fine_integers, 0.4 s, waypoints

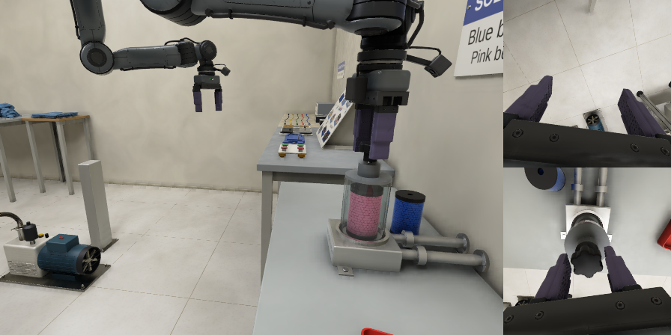R 452 -533 200, 0 0 -100, -35 -94 0, 49. L 409 220 220, 1 -5 -100, -90 -43 1, 94. Base. Camera 67 -870 297, 42 87 -27, 90 -43 0
45222,-53315,19986,-30910,5589,48,4891,40873,21969,21996,26233,-16600,631,9400,0,0,0

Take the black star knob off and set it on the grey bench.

45203,-53344,19992,-29769,10021,41,4891,40889,21962,22003,26233,-16600,634,9400,7,-2,1
